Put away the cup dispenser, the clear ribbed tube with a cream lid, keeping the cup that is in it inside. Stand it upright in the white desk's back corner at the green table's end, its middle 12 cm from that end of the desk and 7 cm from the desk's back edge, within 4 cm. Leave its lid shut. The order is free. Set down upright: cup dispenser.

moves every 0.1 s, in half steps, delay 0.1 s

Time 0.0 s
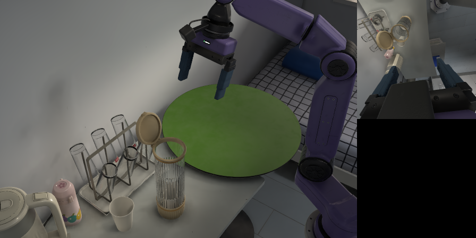C541 R517634429479596484579507439094e587605415

hold
R499504502502494501500
R497510501506488502494
R497518503509478503500
R497526503513466505488
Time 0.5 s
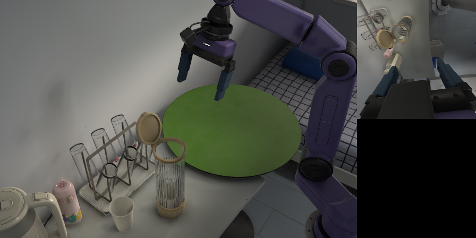C541 R517635429479597485583509444089e587605415

R494534504516456508500
R492542505520448509494
R492544505522444510500
R493544508523444508493
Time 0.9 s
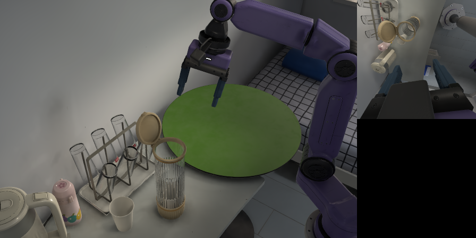C541 R515643430477597491596520478076e590605414

R491544507523442508500
R492546505522442510494
R492544505522442510500
R492544505522442510495
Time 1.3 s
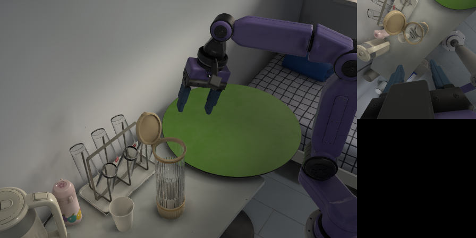C541 R514653431473596496593527525063e593605414

R490544505523442508500
R490544505523442508494
R490544505522442510500
R492544505522442510496
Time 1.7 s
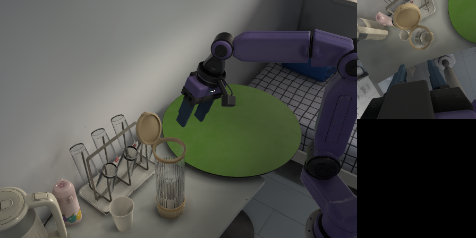C541 R511663432468595499571525566052e595605415

R492544505522442510500
R490544505522442510500
R490544503522442510500
R490544503524442509500
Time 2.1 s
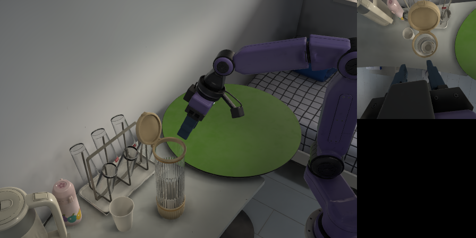C541 R509672433461592499538517591048e595605416

R490544503524442509500
R490544503522442510500
R492540504520448509500
R495534502517456506500
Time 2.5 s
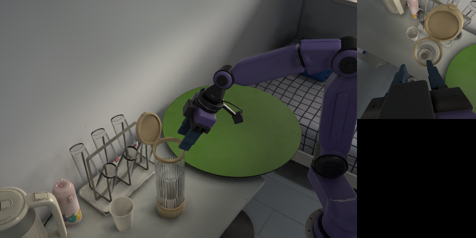C541 R507683434455589496490499599048e593606418

R495526502515464506500
R496520500511474506500
R498512499506484502500
hold
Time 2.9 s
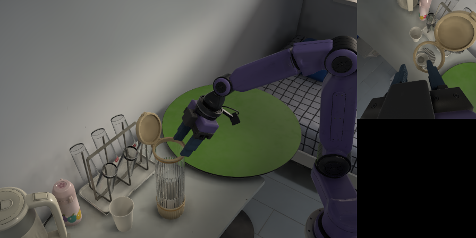C541 R506688434452588493467489594048e590607420

hold
R498502499500500500497
R494516498
R488530493
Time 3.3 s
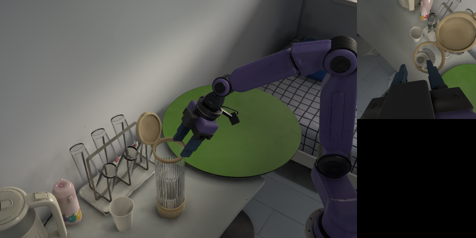C541 R506689434453588493465489593048e589607420

R479544492500500500496
R475554493500500500488
R474554495
R476548495500500500497
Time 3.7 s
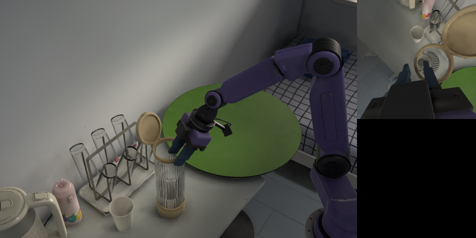C541 R501700433453588493465489593033e581609422

R482534498
R488520498
R494510500
hold
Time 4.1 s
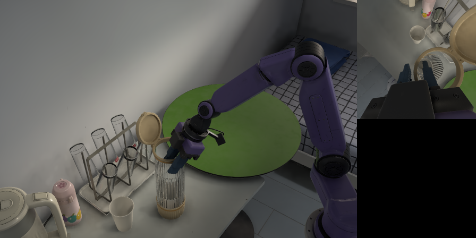C541 R498706432453588493465489593030e574612423

hold
R500498500500500500470
hold
R500500500
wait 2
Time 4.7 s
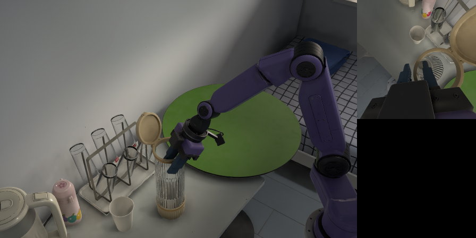C541 R497706432453588493465489593025e573612423

hold
hold
hold
R501486498
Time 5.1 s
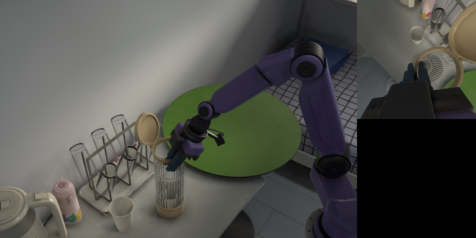C541 R497706432452588494465488593013e574612423

R501468498
R497446501
R499430502501500503500
R499424502
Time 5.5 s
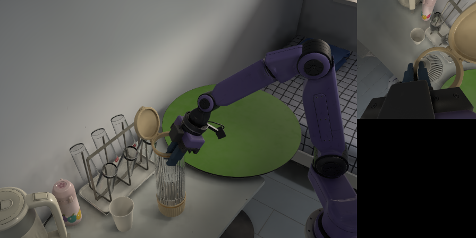C541 R498698432454588492465489593013e577610422

R500428500
R498442499
R498460499
R499478502
